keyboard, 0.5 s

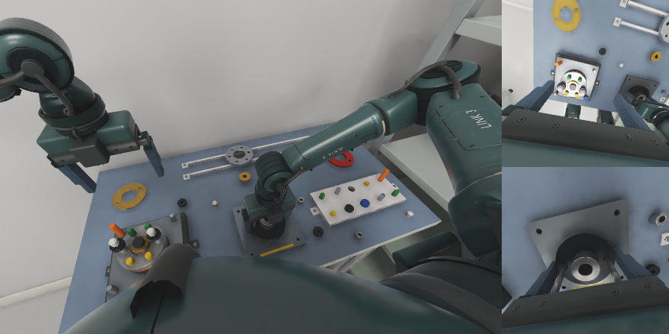R 44 497 249, 0 100 0, 95 0 32, 100. L -235 287 234, 0 100 0, 95 0 32, 110. Base. Camera 527, 0 74 67, 100 0 0

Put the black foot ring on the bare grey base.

R> f6 z10
